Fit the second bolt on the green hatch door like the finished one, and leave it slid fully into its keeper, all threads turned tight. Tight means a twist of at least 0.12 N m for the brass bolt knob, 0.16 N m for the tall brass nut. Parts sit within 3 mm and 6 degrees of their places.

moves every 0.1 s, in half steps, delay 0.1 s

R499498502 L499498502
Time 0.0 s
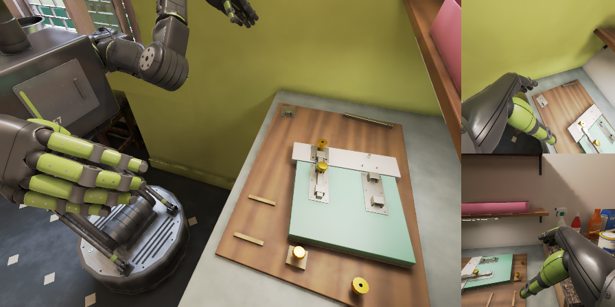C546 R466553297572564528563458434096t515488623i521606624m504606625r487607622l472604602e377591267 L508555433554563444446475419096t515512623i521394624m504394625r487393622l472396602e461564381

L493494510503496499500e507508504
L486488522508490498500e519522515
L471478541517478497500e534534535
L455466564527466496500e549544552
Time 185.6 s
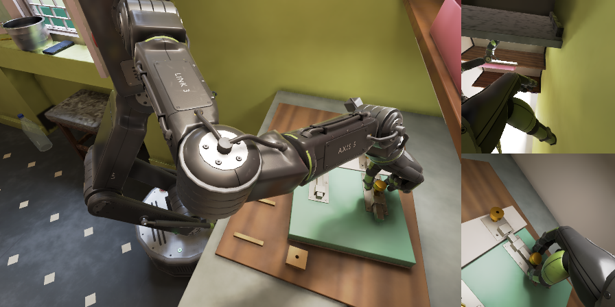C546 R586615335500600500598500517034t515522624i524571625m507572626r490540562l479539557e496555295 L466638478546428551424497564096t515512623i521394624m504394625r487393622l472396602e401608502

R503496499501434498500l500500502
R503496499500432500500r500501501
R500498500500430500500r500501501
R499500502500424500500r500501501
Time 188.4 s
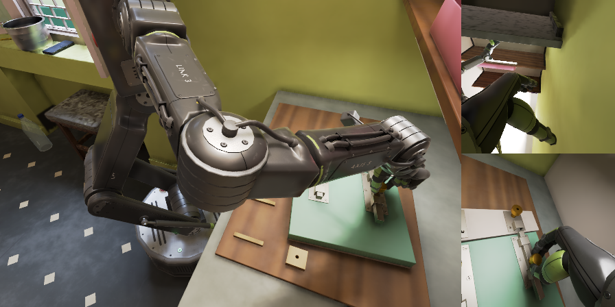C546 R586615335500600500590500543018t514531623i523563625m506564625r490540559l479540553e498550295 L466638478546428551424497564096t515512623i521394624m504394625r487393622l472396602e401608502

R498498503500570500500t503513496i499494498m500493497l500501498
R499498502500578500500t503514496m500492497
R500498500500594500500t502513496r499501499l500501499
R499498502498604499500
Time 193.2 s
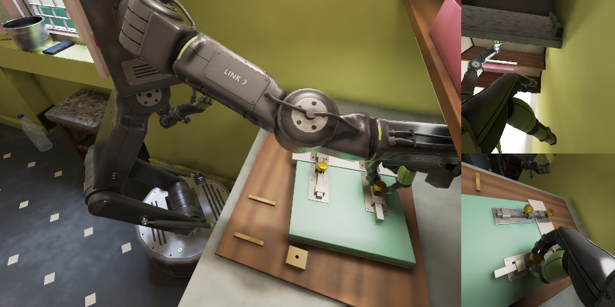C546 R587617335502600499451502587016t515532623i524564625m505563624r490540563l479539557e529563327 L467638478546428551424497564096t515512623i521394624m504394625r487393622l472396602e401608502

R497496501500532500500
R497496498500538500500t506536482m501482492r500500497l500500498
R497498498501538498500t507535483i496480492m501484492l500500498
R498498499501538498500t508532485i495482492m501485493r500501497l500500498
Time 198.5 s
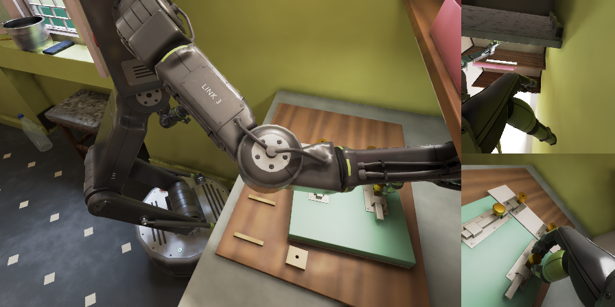C546 R587616334501600499509500600016t511532624i524563625m505563624r490543556l478542551e514568311 L467638478546428551424497564096t515512623i521394624m504394625r487393622l472396602e401608502

hold
hold
R499498502498498499500t511521492i498489496m501491496
R499498502498496499500t504507498i499496499m500497499
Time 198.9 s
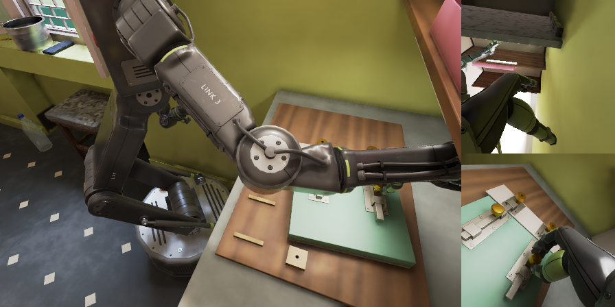C546 R587616335501600500511500599016t512532624i524563625m505562624r490543556l478542551e513568311 L467638478546428551424497564096t515512623i521394624m504394625r487393622l472396602e401608502

R499498502500496500500t500499500i500501500m500501500
R499498502500490500500t500497500i500503500m499503500
R500498500500462500500t500496500i500505500m500505500
R499498502500438500500t502491500i500509500m500509500r500498504l500498504
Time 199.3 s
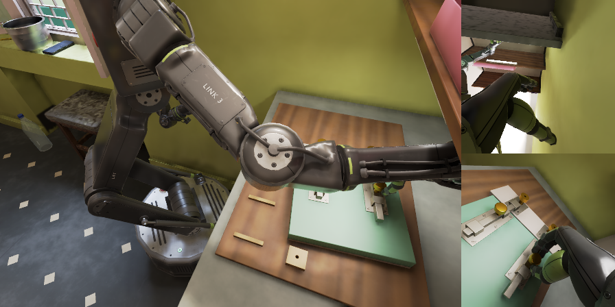C546 R587616334502600499502501600021t511529624i524566625m505565625r490543556l478542551e515568312 L466638478546428551424497564096t515512623i521394624m504394625r487393622l472396602e401608502

R499496504500454500500t503493500m501509500r500499504l500499503
Ri500502500m501503500r500498507l501498506
R497498501497498501500t502499500l501500503
Rr500500504l500500503
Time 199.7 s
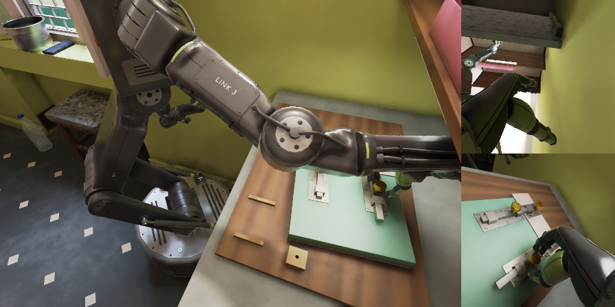C546 R587616335502600499475501597036t514522624i524573625m506573625r490541562l478540556e523567320 L467638479546428551424497564096t515512623i521394624m504394625r487393622l472396602e401608502

Rr500500502l500500502
Rt500505500i500495500m501496500r500500503l501499503
Rt500511500i500489500m501489500l501499502
Ri500489500r500500501
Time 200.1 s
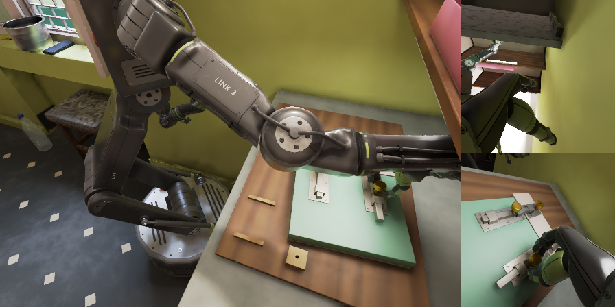C546 R587616335502600499475502597030t515524624i524569625m506569625r490540566l479539559e523567320 L467638478546428551424497564096t515512623i521394624m504394625r487393622l472396602e401608502

Rt500503500i499498500m500499500
Rt502515495i498494497m499495497r500500498l500500498
Rt504530487i497486494m499488493r500500497
R499498502500502500500t504534484i498483493m499485492r500500497l501500497
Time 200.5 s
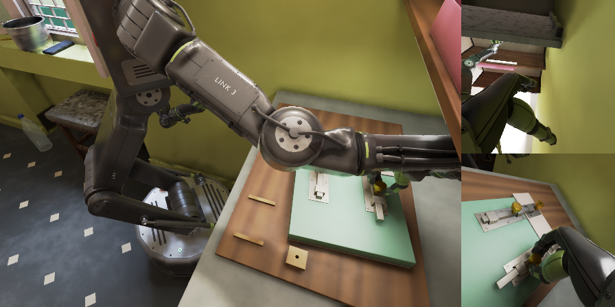C546 R587616335502600499475502597018t515531624i524564625m506564624r490540565l479539558e523567320 L467638478546428551424497564096t515512623i521394624m504394625r487393622l472396602e401608502

R498496503500516500500t504530487i498484494m499486494r500500497
R497496501501530498500t504531486i497481494m499484494r500500497l501501497
R497496501501534498500t504532485i496481493r500500497
R497496501500534500500t506534484i496480493m500483493r500500497l500500498e469498467
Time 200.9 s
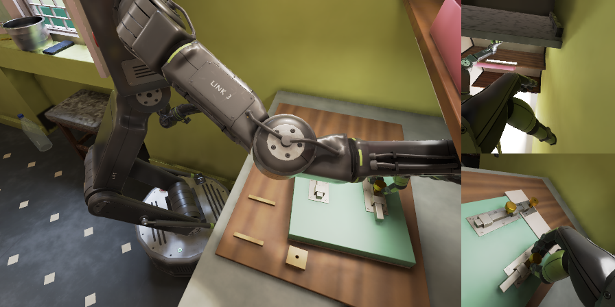C546 R587616335502600499490501599016t513533623i524563625m505564624r490540561l479540555e520568317 L467638478546428551424497564096t515512623i521394624m504394625r487393622l472396602e401608502

R500496500500524500500t508536482i496480492m500481491r500501497l500500498
R500496500500512500500t510534483i497481492m500482491l500500498
R502496501500506500500t511533484i497483493m499483492r500501498l500501498
R502496501500504500500t511532485r500501498
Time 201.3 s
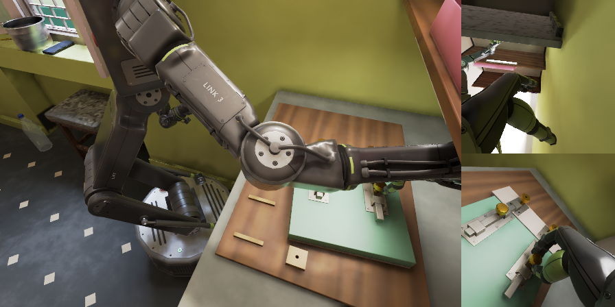C546 R586616334501600499505500600015t510533623i524562625m506564624r490541558l479540553e515568312 L466638478546428551424497564096t515512623i521394624m504394625r487393622l472396602e401608502

R501496503498506499500t511531486i497485494m499484493l500501499
R499496502498506499500t511530487r499501499l500501499
R499496502500504500500t511529487m501486494r499501499
R499496502500504500500
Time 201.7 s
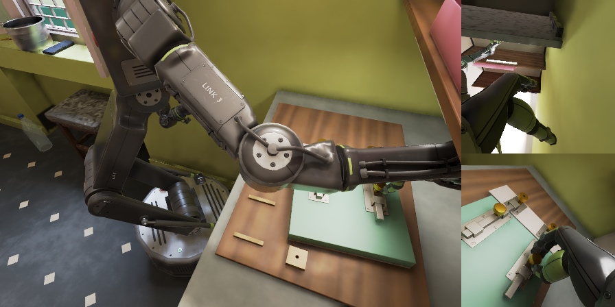C546 R587616335501600499508501600015t511533623i525562625m505563624r490542556l478541551e514567311 L466638478546428551424497564096t515512623i521394624m504394625r487393622l472396602e401608502

R499496502500506500500t511528488r500501499
R499496502500506500500m500487494
Rt512528488
Rt512527488
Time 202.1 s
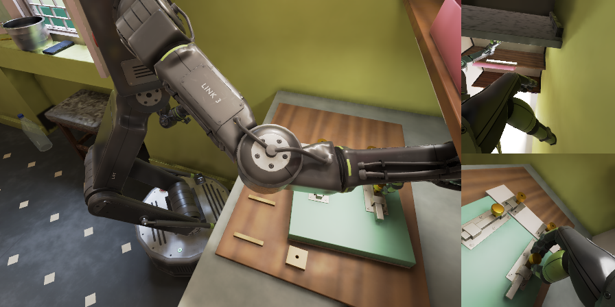C546 R587616335501600500511500599015t511533623i525562625m506563624r490543556l478542551e513568310 L467638478546428551424497564096t515512623i521394624m504394625r487393622l472396602e401608502

Ri495485494
hold
R499496502498500499500t510521492i497488496m500490496
R499496502498490499500t504507498i500496499m500497499
R499496502500480500500t500501500i501499500m500499500
R501498506500472500500m500499500
R501498513500470500500t503502501i498499500m501501501r500497510l501498508
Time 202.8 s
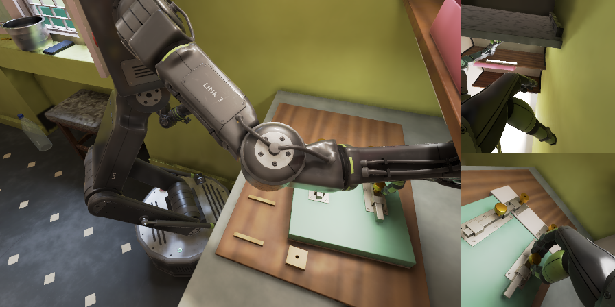C546 R587616335501600499503501600018t512531623i526563625m505563624r490543556l478542551e515568312 L466638478546428551424497564096t515512623i521394624m504394625r487393622l472396602e401608502

R503498524500478500500t504508499i498498500m501500500
R506498530500486500500t504515497i498496499m500497499r500499505l500499504
R507500533500492500500t502517495i499494498m500495498r500501497l500500498
R506500530500496500500t501514496i499495498m500497498r500500497
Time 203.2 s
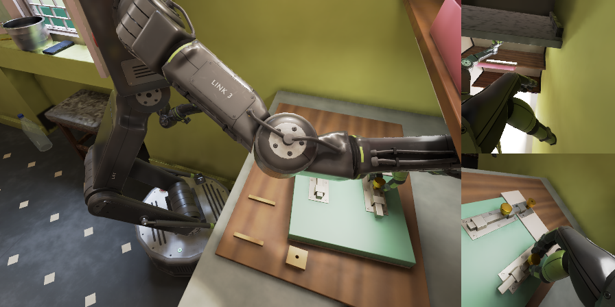C546 R588616338502600499486501599019t514530625i524564626m506563625r490540564l479539558e521568318 L466638478546428551424497565096t515512623i521394624m504394625r487393622l472396602e401608502

R504498522t500511497i499495499m500498499r500500497l501501498
R500498514t500510497i499496499m500499500r500500497l501501498
Ri499495499l501501498
Rt500510497r500501497l500500498
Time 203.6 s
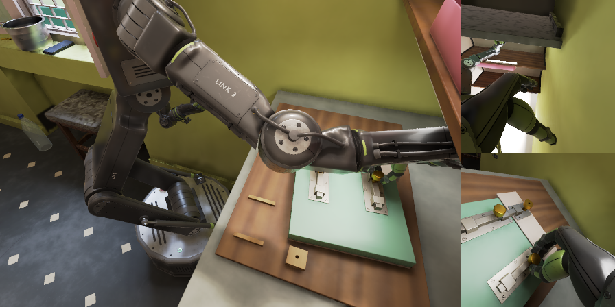C546 R589616343502600499484501599018t514530625i524564626m506563624r490540560l479540554e522568320 L467638478546428551424497564096t515512623i521394624m504394625r487393622l472396602e401608502

Rt499510497i499496499l500500498
hold
R499498504t499508498i500497499l500501499
Rt500503500i500499500m500499500l500500501
Rt500499500i500501500m500501500r500500501
Rt500497500i500504500m500504500
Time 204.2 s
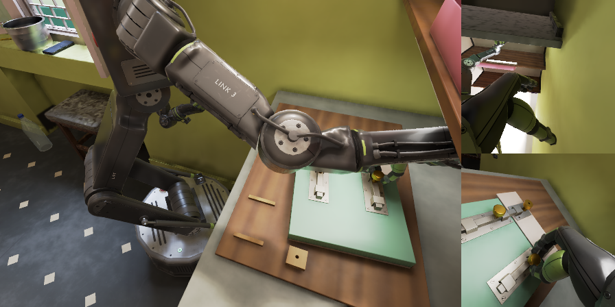C546 R589616343502600499484501599019t513529625i524564625m506563625r490541557l478541552e522568320 L466638478546428551424497564096t515512623i521394624m504394625r487393622l472396602e401608502

Rt500496500i500506500m500506500
Rt501484499i500515500m500516500r500499503l501499502
Rt502480499i500517500m500518501r500498503l500499504
Rt502486500r500499506
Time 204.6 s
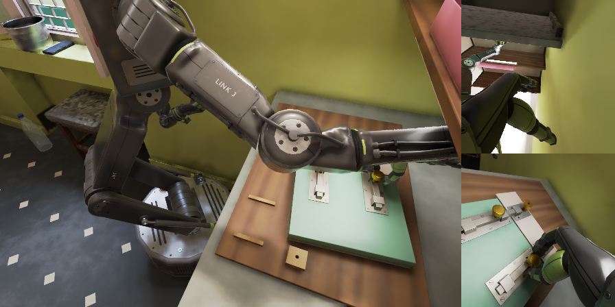C546 R589616343502600500484501599034t513522625i524571626m506570625r490541559l479540553e522568321 L467638478546428551424497564096t515512623i521394624m504394625r487393622l472396602e401608502

R497496501t501495500l500500503
hold
Rr500500502l500500502
Rr500500502
